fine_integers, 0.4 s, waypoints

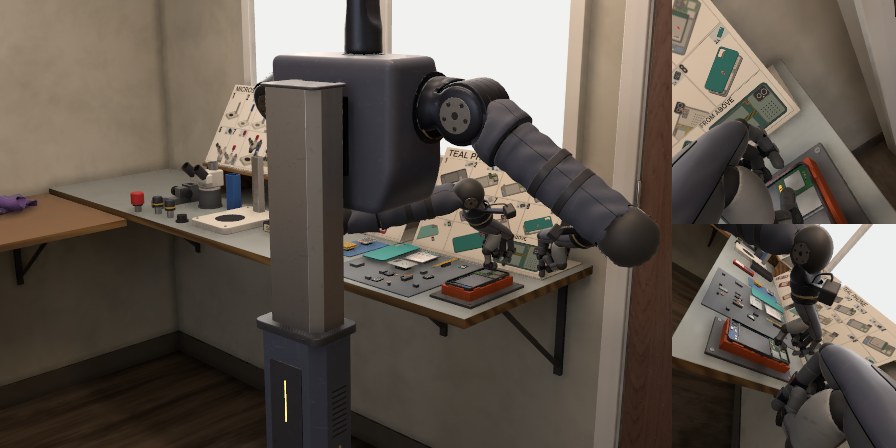R 414 -195 922, 13 30 -94, 39 86 33, 0, tips 21 44 80, 17 48 125, 6 43 74, -10 40 66, -22 39 60. L 526 -18 868, 0 0 -100, -100 9 0, 12, tips 17 -28 107, 18 -66 108, 7 -44 74, -10 -41 65, -21 -39 59. Base. Camera -1155 -1012 1479, 72 65 -25, 67 -75 -1
41416,-19506,92194,6359,29637,4999,0,2120,4433,8009,1747,4818,12469,590,4345,7423,-1004,3996,6639,-2231,3923,5961,52604,-1816,86765,21190,-23130,-17,1170,1748,-2795,10695,1753,-6553,10791,663,-4378,7351,-963,-4090,6518,-2123,-3905,5912,0,0,0

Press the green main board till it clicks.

43516,-15669,92139,6358,29638,4989,0,2117,4443,8009,1709,4842,12511,589,4344,7414,-977,3970,6604,-2230,3923,5953,50295,1426,87320,19815,-24326,-22,133,1748,-3242,10581,1750,-6209,10678,663,-4378,7453,-1060,-4015,6574,-2123,-3905,6017,0,1,-1
